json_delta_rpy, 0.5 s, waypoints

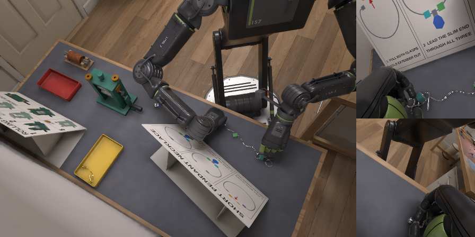R 345 -244 853, 0 0 -100, -77 64 0, 0, tips 18 36 106, 19 54 108, 7 44 63, -11 43 56, -22 42 51. L 474 -71 911, -4 -5 -100, -84 54 1, 7, tips 17 -31 106, 18 -63 108, 7 -43 75, -10 -40 66, -21 -39 60. Base. Camera 778 -302 1871, -43 -7 -90, 10 99 -12

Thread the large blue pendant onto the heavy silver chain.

{"right": {"position": {"x": 2.4, "y": -1.1, "z": -8.0}, "rotation": {"roll": -0.1, "pitch": 0.0, "yaw": 0.2}, "thumb": {"thumb_x": 0.6, "thumb_y": 5.0, "thumb_z": -2.3}, "index": {"index_x": 1.0, "index_y": -7.0, "index_z": -4.0}, "middle": {"middle_x": 0.0, "middle_y": 0.5, "middle_z": -0.5}, "ring": {"ring_x": 0.3, "ring_y": 0.0, "ring_z": 0.3}, "little": {"little_x": 0.4, "little_y": 0.0, "little_z": 0.0}}, "left": {"position": {"x": 4.0, "y": -0.9, "z": -4.1}, "rotation": {"roll": 2.9, "pitch": -2.3, "yaw": -1.7}, "thumb": {"thumb_x": 0.0, "thumb_y": 0.1, "thumb_z": 0.0}, "index": {"index_x": 0.0, "index_y": 0.1, "index_z": 0.0}, "middle": {"middle_x": 0.0, "middle_y": -0.3, "middle_z": -0.4}, "ring": {"ring_x": -0.1, "ring_y": 0.3, "ring_z": -0.6}, "little": {"little_x": 0.7, "little_y": -0.1, "little_z": -0.7}}}
